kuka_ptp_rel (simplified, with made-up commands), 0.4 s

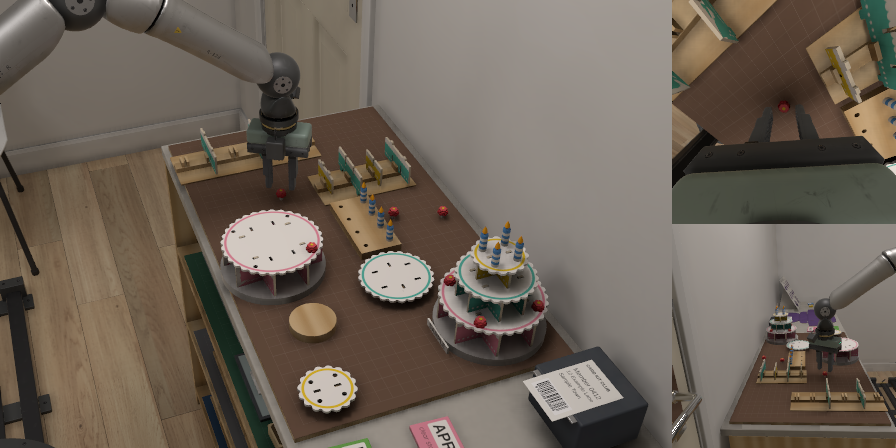R joints -17 57 -18 73 19 54 116, 675 79 53, 0 0 -100, 86 -50 -1, 33. Torso joints 531. Base. Camera 268 -1200 1004, 30 73 -62, 93 -37 1

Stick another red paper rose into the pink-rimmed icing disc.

PTP_REL {A1 0.10, A2 1.48, A3 0.21, A4 0.02, A5 0.49, A6 -1.48, A7 0.21}
